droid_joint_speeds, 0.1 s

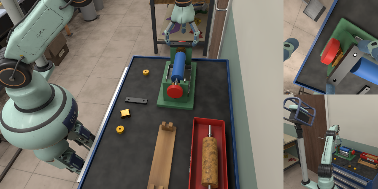R joints -19 45 53 -1 78 120, 610 214 1099, 0 0 -100, -17 -98 0, 104, tips 0 -65 147, 50 27 147, -50 28 146. Torso joints 319. Base. Camera 542 -523 1572, -13 67 -74, 99 6 -12

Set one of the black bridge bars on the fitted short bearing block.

[0.00, -0.01, 0.07, 0.00, -0.06, 0.00, 0.38, 0.000, 0.000, 0.000, 0.000, 0.000, 0.000, 0.000, 0.000, 0.000, 0.000, 0.000, 0.000, 0.00]
